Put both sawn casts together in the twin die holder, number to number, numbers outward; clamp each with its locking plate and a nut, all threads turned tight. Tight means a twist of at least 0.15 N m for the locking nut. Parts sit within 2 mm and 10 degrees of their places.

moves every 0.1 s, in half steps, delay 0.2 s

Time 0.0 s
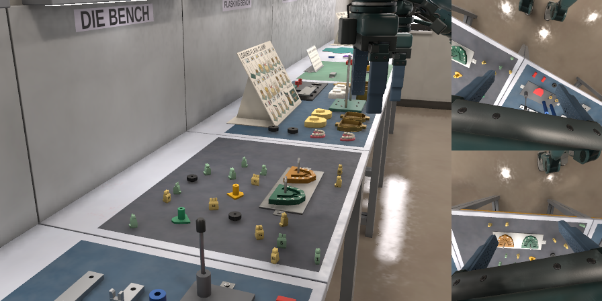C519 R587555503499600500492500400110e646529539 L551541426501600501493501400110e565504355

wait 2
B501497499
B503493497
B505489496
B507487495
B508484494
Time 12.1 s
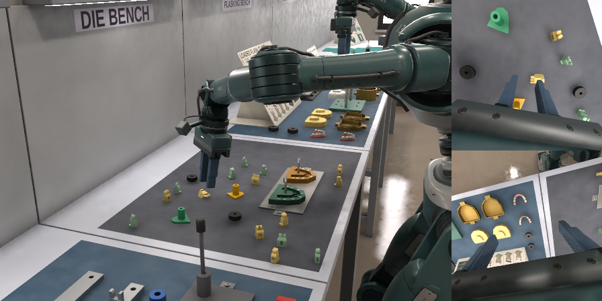C519 R592555630499600500464500407110e659529648 L486612513484599494464500593032e520536450

L494500511504584539500e515496448
L496502513511584539500
L497506516516584537500
L501512517521582534500
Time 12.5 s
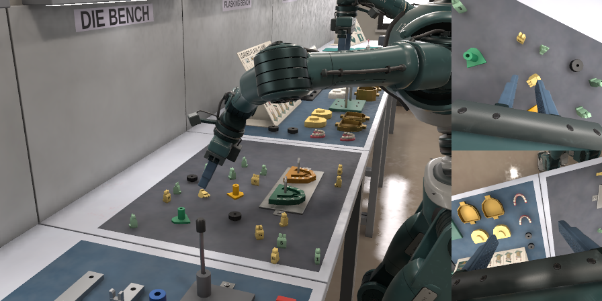C519 R592555630499600500464500407110e659529648 L484611515457589511525500597032e522533443

L501514515522572528500
L505514512519558521500
L502510507513536511500
L501510503507516504500
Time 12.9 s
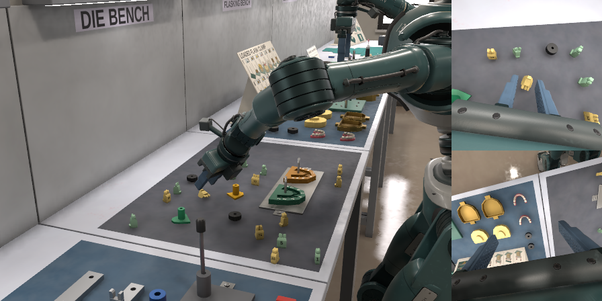C519 R592555630499600500464500407110e659529648 L484613517453576544569501573032e528536430

L499504502
hold
L497498501500500500500
hold
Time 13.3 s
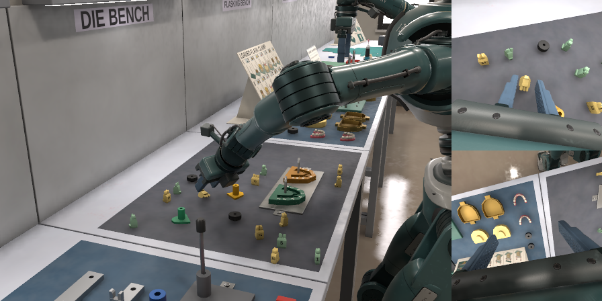C519 R592555630499600500464500407110e659529648 L484615518457571556580501560032e529538427

L500500500
L500502500
L498506499
L497512501
L497516501
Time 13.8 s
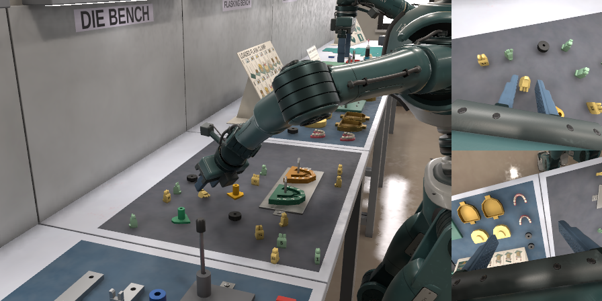C519 R592555630499600500464500407110e659529648 L484615518457571556580501560032e529538427

L499518502
L501516503
L502512501
L500510500
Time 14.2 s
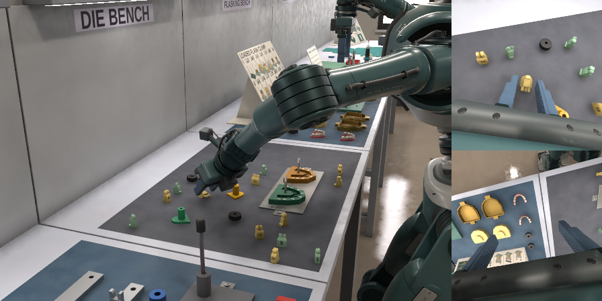C519 R592555630499600500464500407110e659529648 L484618519457571556580501560032e529540428

L498506499
hold
hold
L500500500500500500468
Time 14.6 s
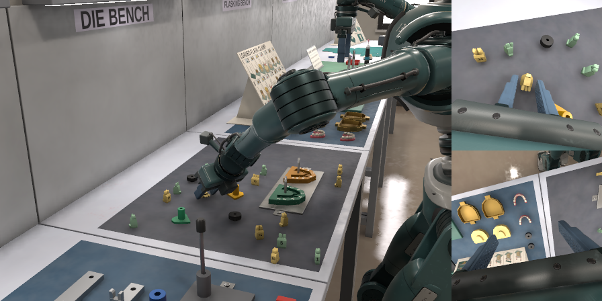C519 R592555630499600500464500407110e659529648 L484620519457571556580501560032e529541429

hold
hold
hold
hold
hold
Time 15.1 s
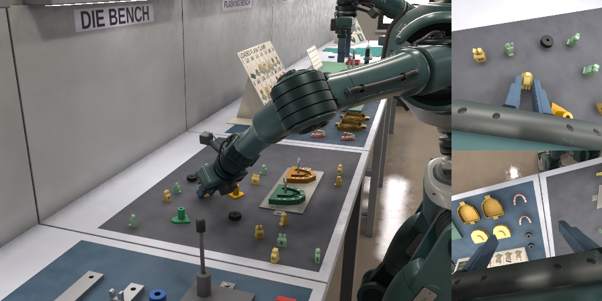C519 R592555630499600500464500407110e659529648 L484620519457571556580501560018e529541429

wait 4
L501488496495492496500
L501472490487484489500
L500454481477470480500
L501446471468458469500
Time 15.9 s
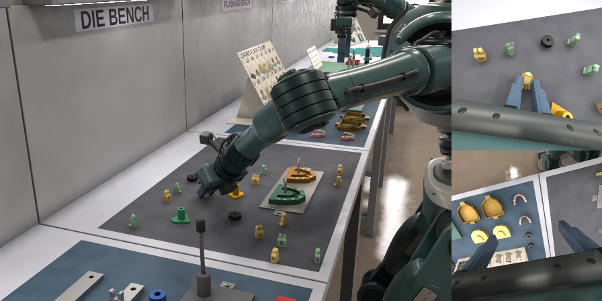C519 R592555630499600500464500407110e659529648 L484620518457571556580501560017e529540429

L505460466465450459500
L509480465465446453500
L513496466468444448500
L514498469475444446500
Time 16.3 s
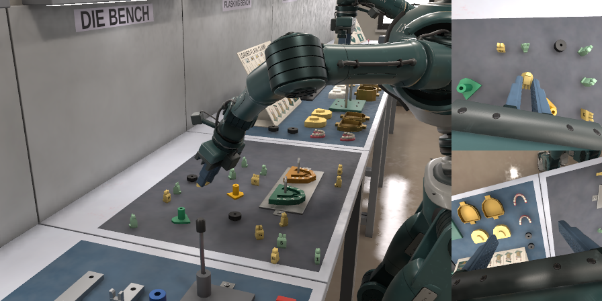C519 R592555630499600500464500407110e659529648 L484610513462588528559500581017e526527435

L517500474482446444500
L516502476487446441500
L517500478494446441500
L517498480500446441500
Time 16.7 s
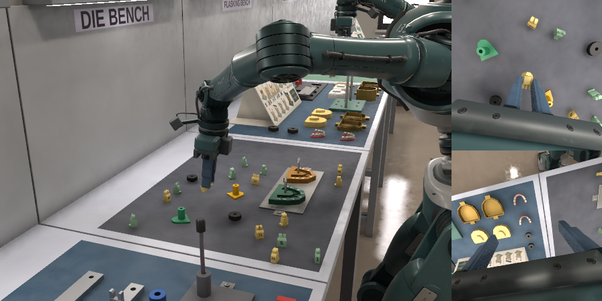C519 R592555631499600500464500407110e659529648 L488610507495600502523499597017e522525444

L516500484506446443500e497536510
L514504488510444442500e498542506
L512510489516446444500e504552495
L509514490521448448500e506560489
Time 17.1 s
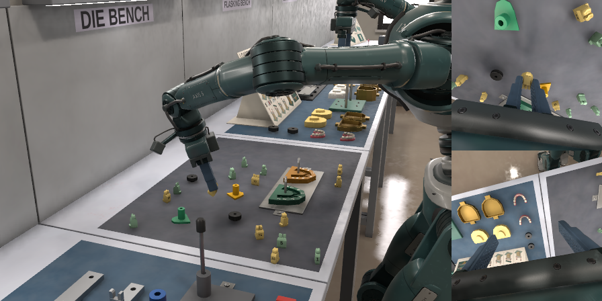C519 R592555630499600500464500407110e659529648 L491609503536593508483498598017e521532448

L507518492522454457500e509560484
L504520495519462466500e514558483
L501516498513476479500e511544491
L501512498507490492500e506528496
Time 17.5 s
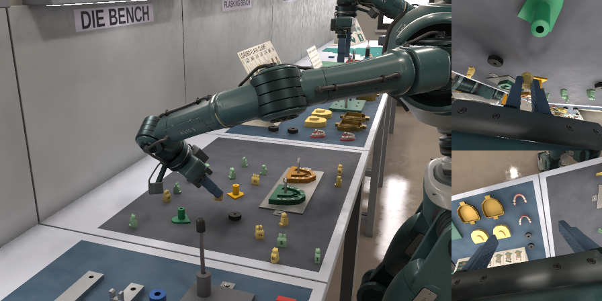C519 R592555630499600500464500407110e659529648 L493612500558572538447498585017e522543446

L500504500503498499500
L502502501
hold
hold
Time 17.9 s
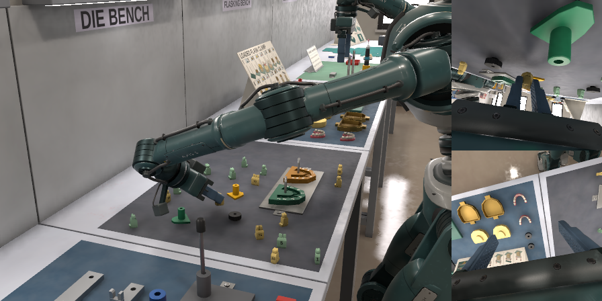C519 R592555630499600500464500407110e659529648 L494615500560563549438498578017e523550445

hold
L498504499498498499500
L499508497
L499510497
L500510500
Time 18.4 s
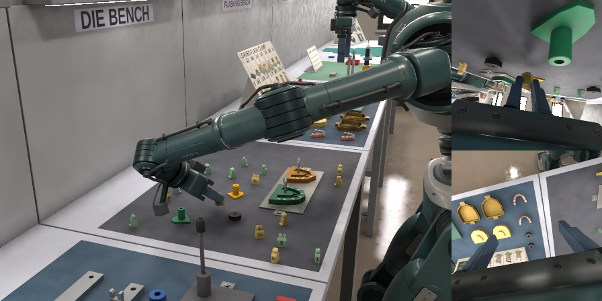C519 R592555630499600500464500407110e659529648 L494615500560563549438498578017e523550445

L500512500
L500512500
L500512500
L500510500
